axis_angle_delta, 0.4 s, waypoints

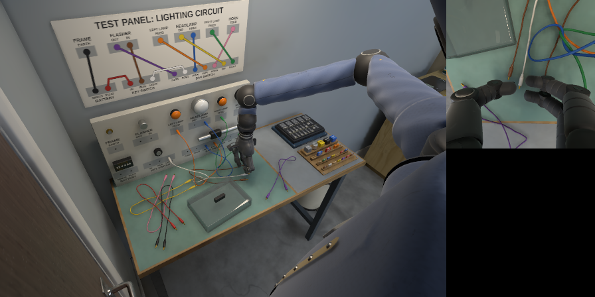R 669 -343 55, -7 2 -100, 95 -29 -8, 14, tips 0 -19 159, 15 17 160, -15 17 160. Base. Camera 110 247 912, 57 -47 -68, -62 -79 3

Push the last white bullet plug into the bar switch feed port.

position: 0.1 0.0 -3.0; rotation: 0.20 0.71 0.67 2.8; gripper: 1.4; thumb: 0.0 -0.1 0.0; index: 0.0 0.0 0.0; middle: 0.0 0.0 0.0
base: 0.0 0.0 0.0
